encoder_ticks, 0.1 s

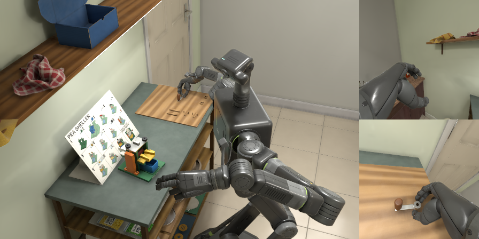R joints 129 130 -120 60 90 -43 -3, 105 -812 26, 30 16 -94, 45 -89 0, 29, tips 15 25 124, 24 69 126, 6 68 126, -10 40 67, -21 39 60. L joints 83 118 -48 122 -70 41 -141, 333 419 508, 61 -45 -65, -80 -35 -50, 61, tips 15 -8 124, 24 -85 125, 6 -85 125, -10 -40 66, -21 -39 59. Torso joints 367. Base. Camera 406 1268 1382, -11 -80 -59, -99 16 -3
3517,3525,682,2728,3074,1557,2014,29,15,25,124,24,69,126,6,68,126,-10,40,67,-21,39,60,2995,3391,1503,3442,1252,2511,449,61,15,-8,124,24,-85,125,6,-85,125,-10,-40,66,-21,-39,59,367,0,0,2048

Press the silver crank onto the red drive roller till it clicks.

3518,3524,681,2727,3074,1557,2013,20,15,29,124,24,64,125,6,63,125,-10,40,66,-21,39,60,2995,3391,1503,3442,1252,2511,449,62,15,-8,124,24,-85,125,6,-85,125,-10,-40,66,-21,-39,60,367,0,0,2048
